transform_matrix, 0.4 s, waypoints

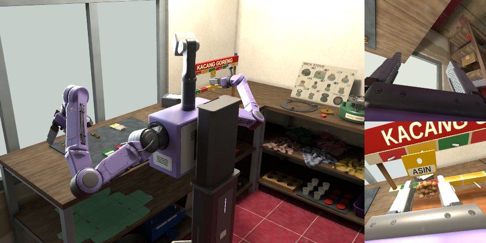R 434 -731 1012, 98 -7 -19, -7 -100 -1, 50. L 356 444 1031, 47 17 -87, -34 94 0, 94. Base. Camera -858 1111 1621, 60 -71 -37, -76 -65 1
right matrix: 0.189 -0.072 0.979 0.434 -0.028 -0.997 -0.068 -0.731 0.981 -0.015 -0.191 1.012; gripper: 0.050
left matrix: -0.814 -0.343 0.470 0.356 -0.297 0.940 0.171 0.444 -0.500 0.000 -0.866 1.031; gripper: 0.094
base: 0.000 0.000 0.000

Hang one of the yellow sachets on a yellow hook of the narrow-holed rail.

right matrix: 0.176 -0.072 0.982 0.458 -0.018 -0.997 -0.070 -0.737 0.984 -0.005 -0.177 1.011; gripper: 0.048
left matrix: -0.814 -0.343 0.469 0.356 -0.297 0.939 0.171 0.444 -0.499 0.000 -0.866 1.031
